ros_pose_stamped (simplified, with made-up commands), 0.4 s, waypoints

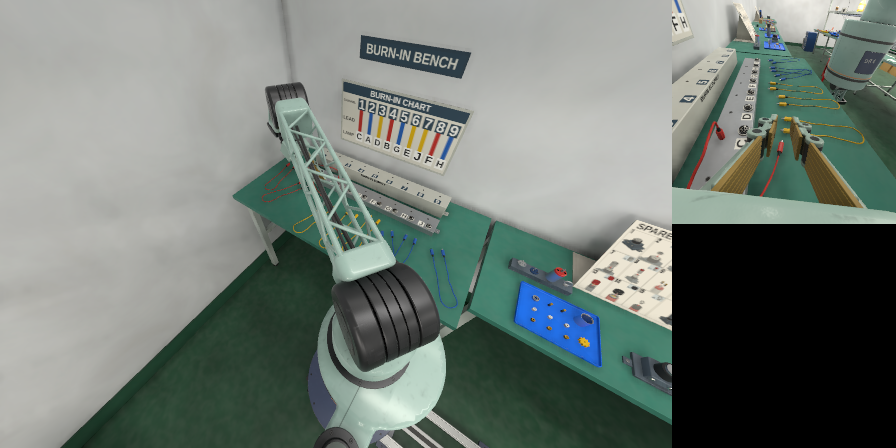R 599 -542 910, -85 16 -50, 18 98 0, 26. Base. Camera 24 147 1648, 36 -52 -78, -82 -57 0
pose: {position: {x: 0.5986, y: -0.5423, z: 0.9099}, orientation: {x: -0.079, y: -0.862, z: -0.047, w: 0.499}}
gripper: {position: 0.0263}
base: {forward: 0.0000, left: 0.0000, turn_left: 0.000}

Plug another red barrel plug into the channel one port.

pose: {position: {x: 0.5989, y: -0.5413, z: 0.8281}, orientation: {x: -0.073, y: -0.853, z: -0.047, w: 0.515}}
base: {forward: -0.0001, left: 0.0000, turn_left: 0.000}
